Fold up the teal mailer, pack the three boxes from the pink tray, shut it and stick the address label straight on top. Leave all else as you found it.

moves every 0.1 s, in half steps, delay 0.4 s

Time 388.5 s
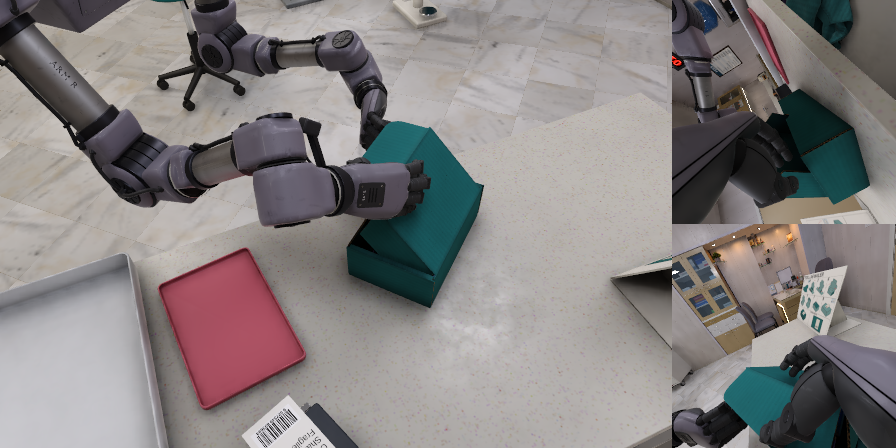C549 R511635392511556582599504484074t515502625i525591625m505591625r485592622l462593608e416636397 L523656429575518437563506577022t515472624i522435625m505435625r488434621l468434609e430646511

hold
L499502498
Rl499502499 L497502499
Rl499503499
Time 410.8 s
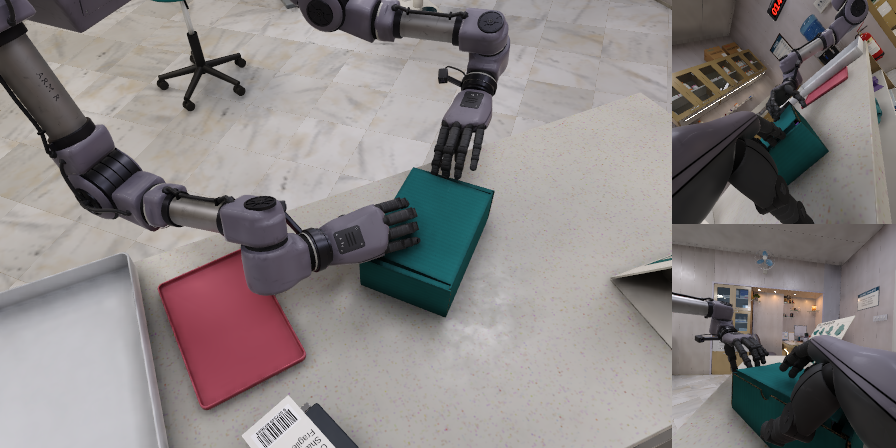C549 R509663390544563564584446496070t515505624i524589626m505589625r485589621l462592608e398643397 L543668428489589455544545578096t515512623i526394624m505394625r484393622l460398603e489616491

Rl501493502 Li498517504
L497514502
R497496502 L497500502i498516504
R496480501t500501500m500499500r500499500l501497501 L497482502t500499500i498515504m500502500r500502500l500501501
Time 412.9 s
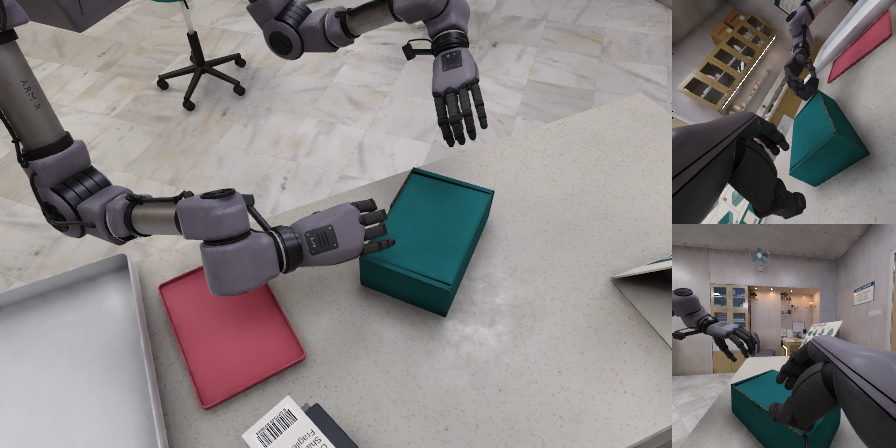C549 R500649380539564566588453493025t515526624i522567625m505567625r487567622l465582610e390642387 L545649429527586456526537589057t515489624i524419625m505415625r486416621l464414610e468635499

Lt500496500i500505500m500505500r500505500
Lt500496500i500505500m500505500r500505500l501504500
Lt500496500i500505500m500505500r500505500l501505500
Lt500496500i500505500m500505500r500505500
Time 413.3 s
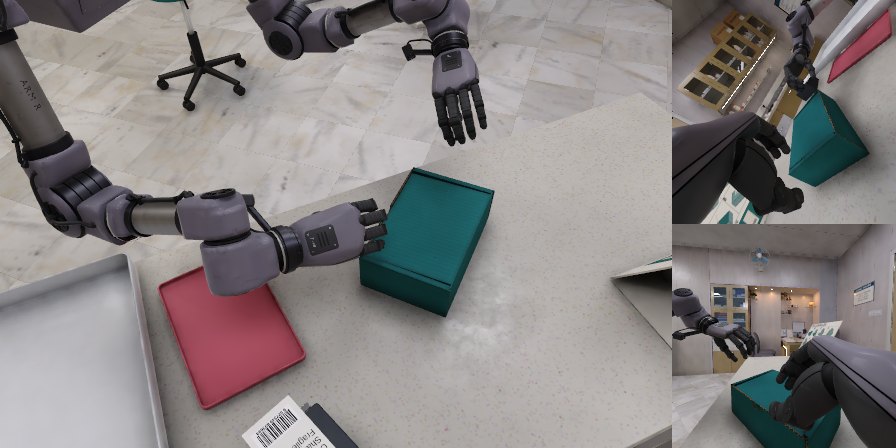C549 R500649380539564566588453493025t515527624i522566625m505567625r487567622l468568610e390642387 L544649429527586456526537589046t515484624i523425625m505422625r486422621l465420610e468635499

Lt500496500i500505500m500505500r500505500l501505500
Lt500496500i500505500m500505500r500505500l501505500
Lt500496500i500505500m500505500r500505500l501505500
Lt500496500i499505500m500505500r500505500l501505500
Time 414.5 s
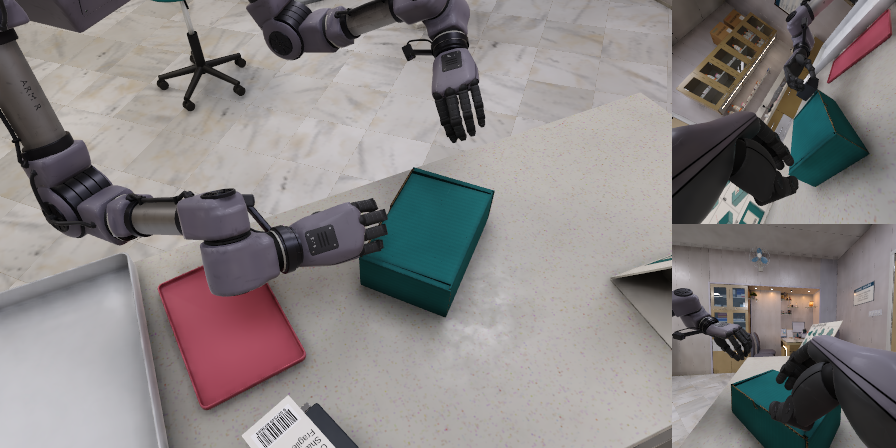C549 R500649380539564566588453493024t515527624i522566625m505567625r487567622l468567609e390642387 L544649429527586456526537589013t515470624i521444626m505440625r488440622l469438609e468635499

R490500471494504499500 Lt500495500m500503500r500503500
R477498433485510496500 Lt500495500
R466496410481512493500 Lt500497499i500502499m500501500
R463498402478514493500 Lt501489496i499507497m500503498
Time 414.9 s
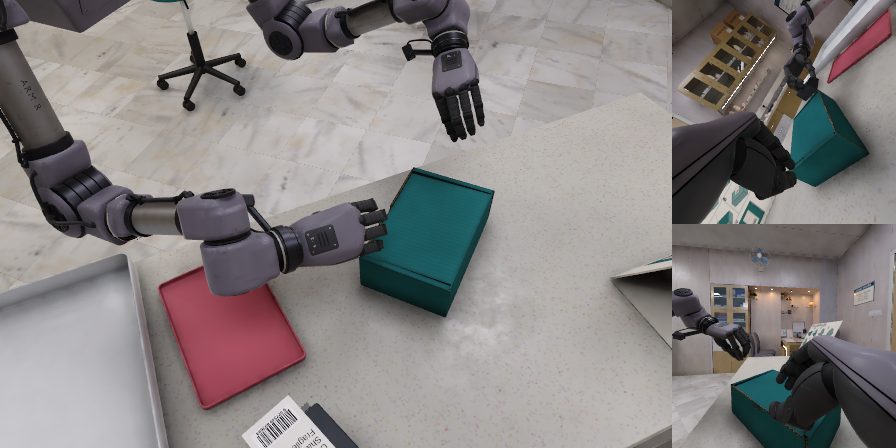C549 R500649380539564566588453493024t515527624i522566625m505567625r487567622l468567609e390642387 L544649429527586456526537589000t515463624i521449626m505447625r489447622l470446610e468635499

R466498405478514493500 Lt502482493i499510496m500505498
R468498408478514493500 Lt501490497i499506498m500503499
R467498407478514493500 Lt501498499i500503499m500501500
R466500405479514494500 Li500503499m500500499
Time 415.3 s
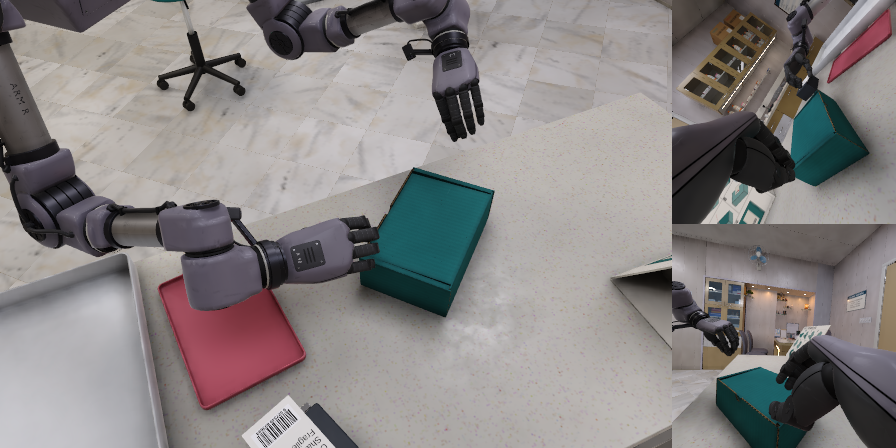C549 R495649365545569556586449493024t515527624i522567625m505567625r487567622l468567609e380638375 L544649429527586456526537589000t515460624i521449626m505450625r489449622l471448610e468635499

R467500407479514494500
R467498407478514493500 Li500502499m500501500
R466498405477514494500 Lm500501500
R467500407479514494500
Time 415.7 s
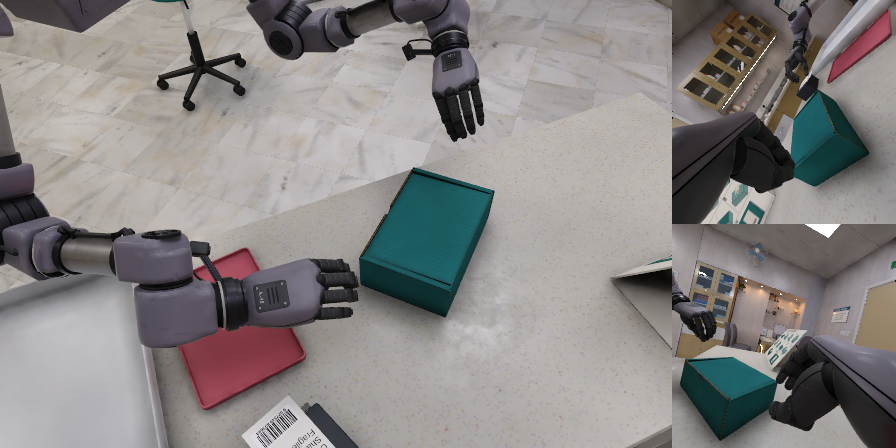C549 R488648345554574540582444493024t515527624i522567625m505567625r487567622l468567609e370631363 L544649429527586456526537589000t515459624i521449626m505450625r489449622l471448610e468635499

R468500408479514494500
R467500407478514493500
R468500408478514493500
R469498410479514494500
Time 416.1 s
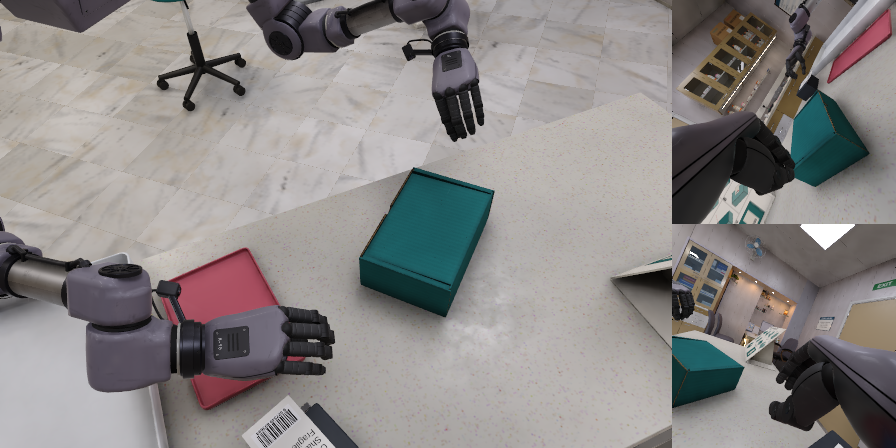C549 R482648326560576524579439494024t515527624i522567625m505567625r487567622l468567609e364624356 L544649429527586456526537589000t515459624i521449625m505450625r489449622l471448610e468635499

R478498435485510496500
R491500472
hold
hold
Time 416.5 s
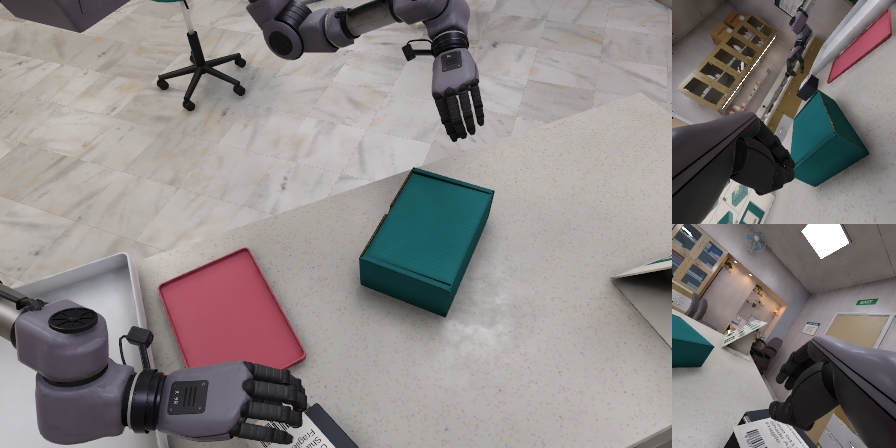C549 R475648305565575505576435496024t515527624i522567625m505567625r487567622l468567609e361616349 L544649429527586456526537589000t515459624i521449625m505450625r489449622l471448610e468635499

hold
hold
R500500500 B498500499
B488502496
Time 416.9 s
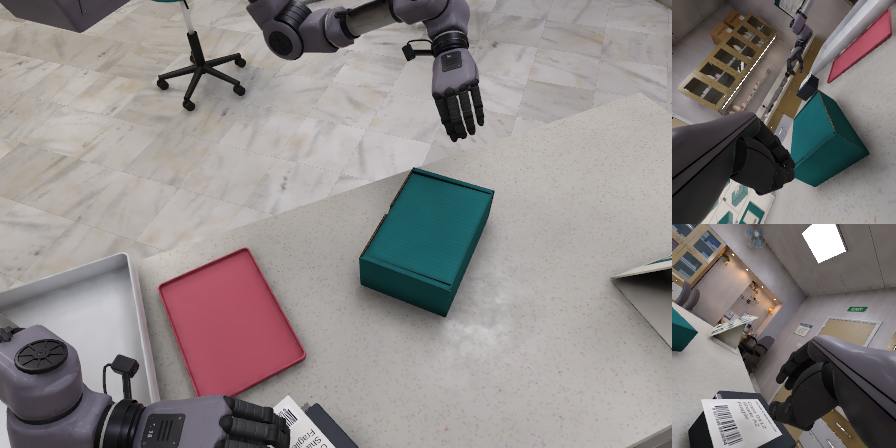C549 R473648297567574498574433497024t515527624i522567625m505567625r487567622l468567609e361614346 L545649429527586456526537589000t515459624i521449625m505450625r489449622l471448610e468635499

Li500503499 B473506491
L492504506 B461508487
B457509485
B464507487
B479504493
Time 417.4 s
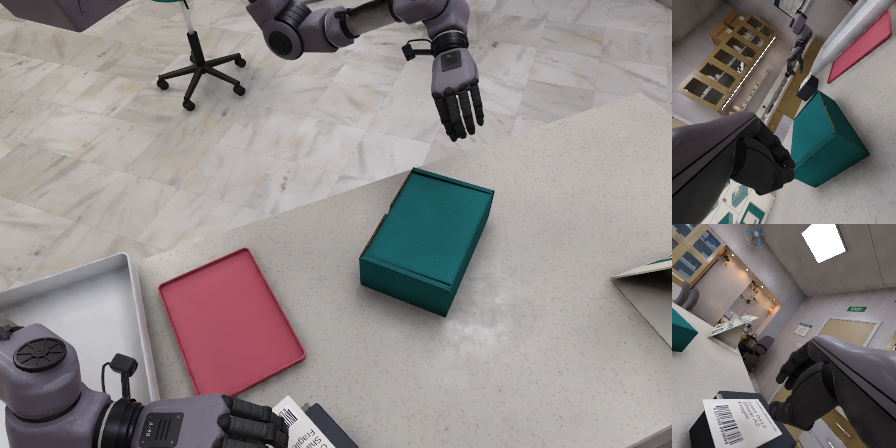C549 R470647297567574497574433496024t515527624i522567625m505567625r487567622l468567609e355614350 L543649429527586456527537589000t515459624i521449625m505450625r489449622l471448610e464635501

hold
hold
hold
hold
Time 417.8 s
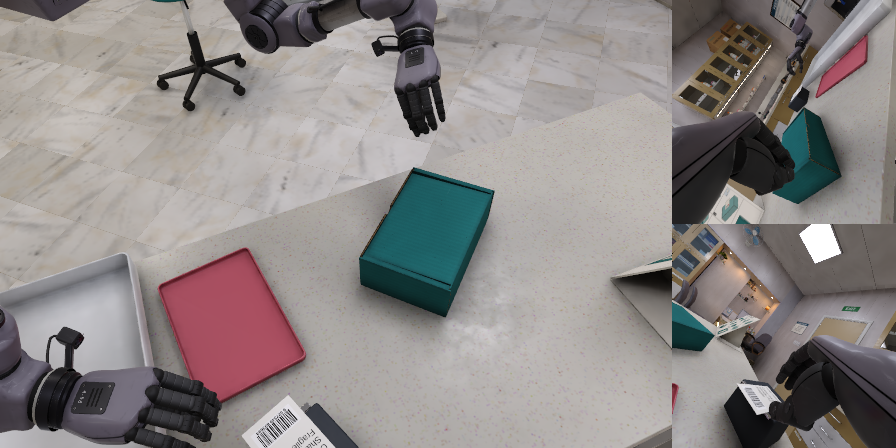C549 R448648306567574495574433493024t515527624i522567625m505567625r487567622l468567609e339614361 L526650435525586455530537588000t515459624i521449625m505450625r489449622l471448610e453635508

hold
hold
hold
R511532509498498487500
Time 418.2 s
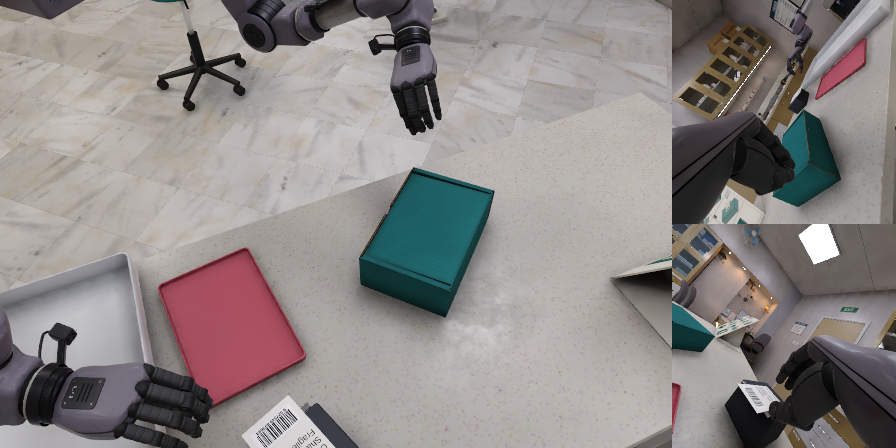C549 R449647305567574494574433493024t515527624i522567625m505567625r487567622l468567609e339614361 L527649435525586455531537588000t515459624i521449625m505450625r489449622l471448610e453635508

R522562519498496472500
R529570522497496466500
R534554516497496471500
R539536505498498482500
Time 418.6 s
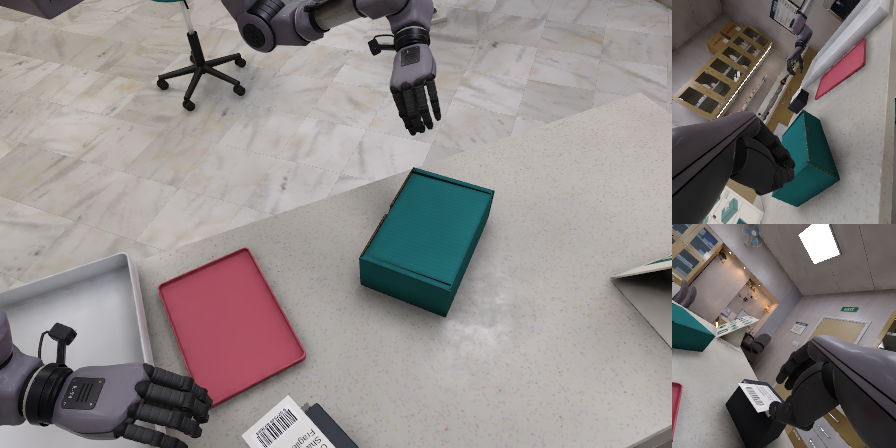C549 R449648306567574494573432494024t515527624i522567625m505567625r487567622l468567609e341615361 L527649435525586455530537588000t515459624i521449625m505450625r489449622l471448610e453635508

R544518497
R543508493
R540506492
R527502494
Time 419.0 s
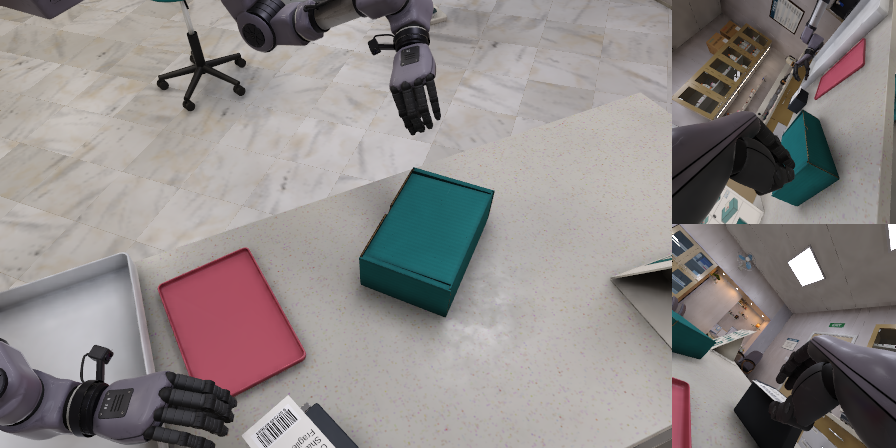C549 R456661310582557495557418496024t515527624i522567625m505567625r487567622l468567609e356622365 L527649435525586455530537588000t515459624i521449625m505450625r489449622l471448610e453635508

hold
R499500498500500500500
Rt500502500i500499500m500498500r500498500l500498500
R500500500t500505500i500496500m500495500r500495500l501495500
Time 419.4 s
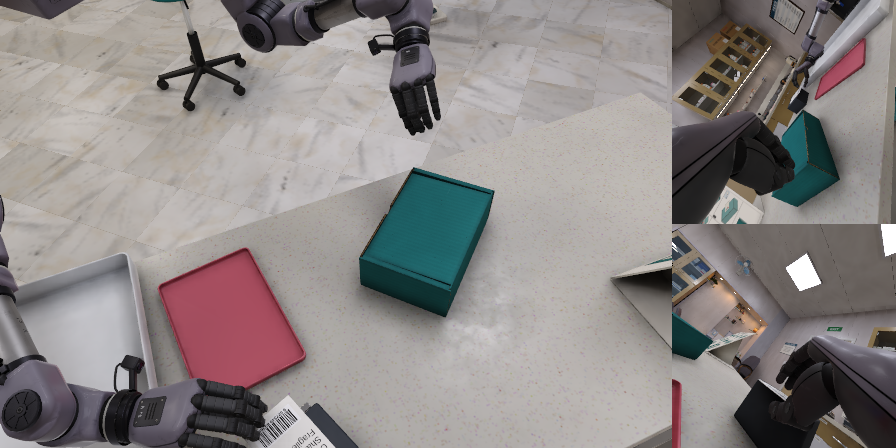C549 R465663308583556495556417497024t515527624i522567625m505567625r487567622l468567609e367621364 L527649435525586455530537588000t515459624i521449625m505450625r489449622l471448610e453635508

Rm500495500
Rt500504500i500495500m500495500r500495500l501495500
Rt500504500i500495500m500495500r500495500l501495500
Rt500504500i500495500m500495500r500495500l501495500
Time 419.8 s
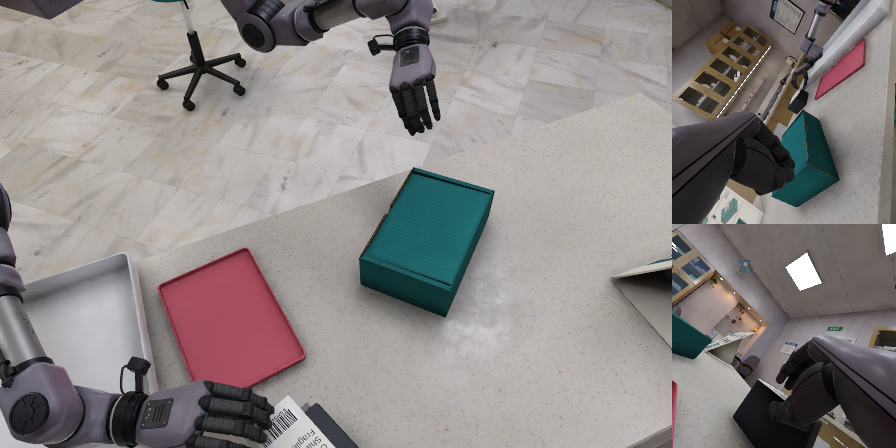C549 R465663308583556495556417497024t515528624i522566625m505566625r487567622l468567609e367620364 L527649435525586455530537588000t515459624i521449625m505450625r489449622l471448610e453635508

Rt500504500i500495500m500494500r500495500l501495500
Rt500505500i500495500m500494500r500495500l501495500
Rt500505500i500495500m500494500r500495500l501495500
Rt500505500i499495500m500499500r500495500
